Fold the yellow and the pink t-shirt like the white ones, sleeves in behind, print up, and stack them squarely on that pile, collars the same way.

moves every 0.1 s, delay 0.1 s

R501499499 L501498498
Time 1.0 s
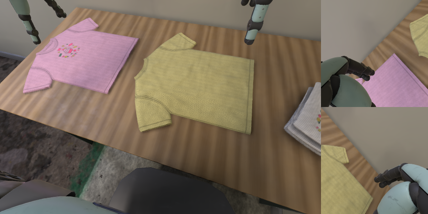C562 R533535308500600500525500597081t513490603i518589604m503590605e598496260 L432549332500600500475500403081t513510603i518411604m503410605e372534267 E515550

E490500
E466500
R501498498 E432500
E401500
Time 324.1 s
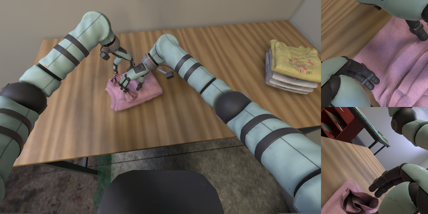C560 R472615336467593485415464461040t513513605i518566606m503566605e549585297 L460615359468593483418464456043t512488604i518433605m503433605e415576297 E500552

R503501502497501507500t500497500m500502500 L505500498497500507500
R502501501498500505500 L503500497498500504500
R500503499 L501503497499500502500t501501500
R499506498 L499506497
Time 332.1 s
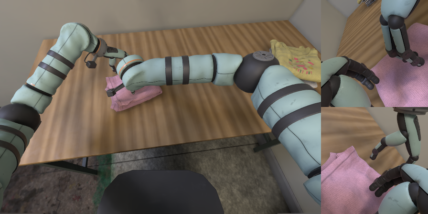C560 R471613338498600504465496594044t513511605i518568606m503567606e555562307 L460614361503600501411503454045t513489604i518432605m503432605e407586287 E500552

hold
hold
R502501500 L502501500
R504504501 L505504501
R507507502499500499500 L507507502501500500500
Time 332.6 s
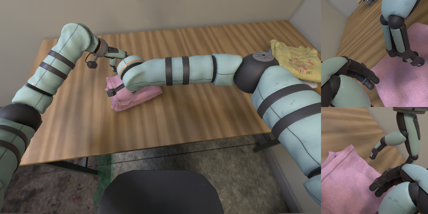C560 R472614338498600504466496594044t513511605i518568606m503567606e555562307 L460614361503600501411503454045t513489604i518432605m503432605e408586288 E500552

R508510502 L508510502
R507511502500499500500 L507511501
R506510501 L505510501
R504509500 L503509500
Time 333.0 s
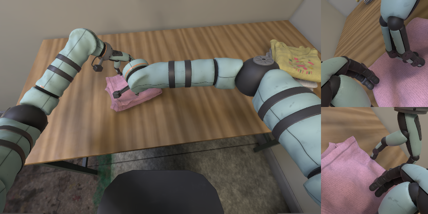C560 R474619340499600503465497594044t513511605i518568606m503567606e556564306 L463619363503600502411504454045t513489604i518432605m503432605e411588288 E500552

R501509499 L502508499
R500508499 L501508499
R501508499 L500508499
R501506499 L501505499
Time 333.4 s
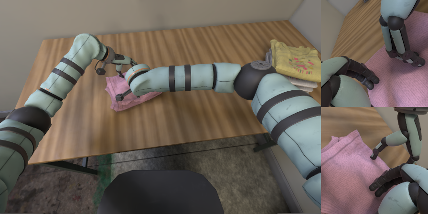C560 R475624340499600503465497594044t513511605i518568606m503567606e557567305 L464624363503600502411504454045t513489604i518432605m503432605e412589287 E500552

R501503499 L501503499
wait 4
R501499499 L501499499
hold
L501500499
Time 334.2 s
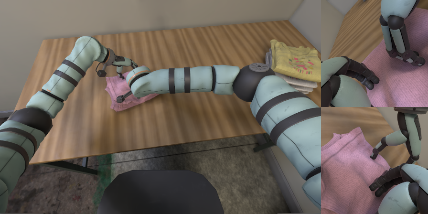C560 R475626340499600503465497594044t513511605i518568606m503567606e557569305 L464626363503600502411504454045t513489604i518432605m503432605e413590287 E500552

R500499499
R500500499 L500500499
L500501499
R501499499
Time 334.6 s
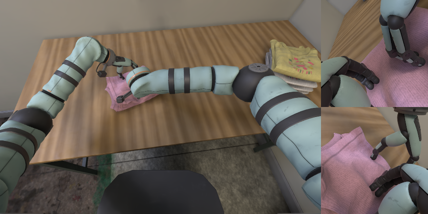C560 R475626340499600503465497594044t513511605i518568606m503567605e556569305 L464626363503600502411504454045t513489604i518432605m503432605e413590287 E500552

R501499499 L501500499
L501500499
R501500499t500501500
L501500499
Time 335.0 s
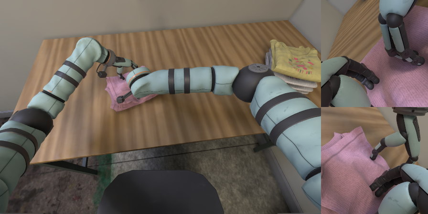C560 R475626340499600503465497594044t513511605i518568606m503567605e556569305 L464627363503600502411504454044t513489604i518432605m503432605e413591287 E500552

Lt499500501
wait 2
L500500499
Li500501500
hold
Lt500500499
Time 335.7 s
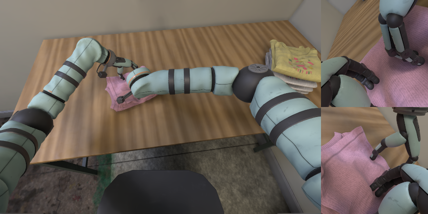C560 R475626340499600503465497594044t513511605i518568606m503567605e556569305 L464627363503600502411504454044t513489605i518433605m503432605e413591287 E500552

hold
Rt501499500
Rt501499499i500500499
R501501500 L500500499
R501502500 L500501499500499500500m500501499
R501501500
R502500500m500501500 L501501499500499500500
